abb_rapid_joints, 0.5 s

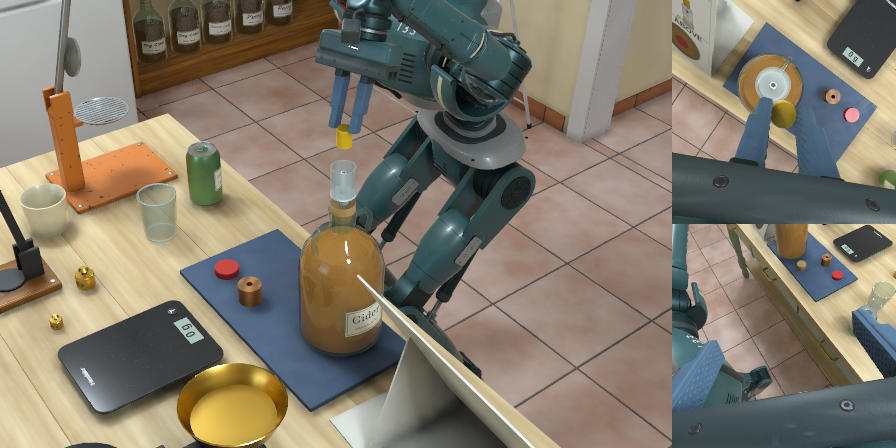R joints 114 40 -33 110 -58 91 18, 254 -86 462, 28 77 -57, 96 -24 14, 110. L joints 138 50 -99 54 -96 111 30, 493 497 390, 32 21 -92, 54 -84 -1, 21. Torso joints 274. Base. Camera 1032 1488 1054, -38 -71 -60, -89 46 1
T_ROB_R: MoveAbsJ [114.2,40.3,-32.6,110.4,-58.1,91.5,17.7], vmax, fine, tool0;
T_ROB_R: g_MoveTo 110.0;
T_ROB_L: MoveAbsJ [137.6,49.7,-99.4,53.8,-95.6,111.1,29.8], vmax, fine, tool0;
T_ROB_L: g_MoveTo 21.4;
Set_torso [274.3];
Set_base [0.0,0.0,0.0];

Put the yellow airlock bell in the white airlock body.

T_ROB_L: MoveAbsJ [134.8,51.0,-99.8,51.9,-96.7,107.6,27.1], vmax, fine, tool0;
T_ROB_L: g_MoveTo 0.0;
Set_base [0.1,0.1,0.0];
